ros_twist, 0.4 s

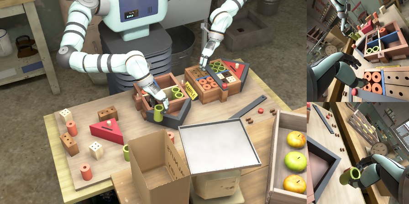R 598 -117 165, 0 -4 -100, 87 50 -2, 29, tips 13 18 104, 20 61 105, 5 59 105. L 456 161 179, 0 -1 -100, -63 78 0, 39, tips 13 -13 105, 20 -65 105, 5 -65 105. Base. Camera 1480 -458 1107, -68 25 -69, 38 93 -4

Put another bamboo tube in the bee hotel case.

right_twist: {linear: {x: -0.162, y: 0.158, z: 0.002}, angular: {x: -0.13, y: -0.01, z: 0.01}}
right_gripper: {position: 0.014}
right_thumb: {thumb_x: 0.000, thumb_y: 0.000, thumb_z: 0.000}
right_index: {index_x: 0.000, index_y: 0.000, index_z: 0.000}
right_middle: {middle_x: 0.000, middle_y: 0.000, middle_z: 0.000}
left_twist: {linear: {x: 0.000, y: 0.000, z: 0.000}, angular: {x: 0.00, y: 0.00, z: 0.00}}
left_gripper: {position: 0.039}
left_thumb: {thumb_x: 0.000, thumb_y: 0.000, thumb_z: 0.000}
left_index: {index_x: 0.000, index_y: 0.000, index_z: 0.000}
left_middle: {middle_x: 0.000, middle_y: 0.000, middle_z: 0.000}
cmd_vel: {linear: {x: 0.000, y: 0.000}, angular: {z: 0.000}}
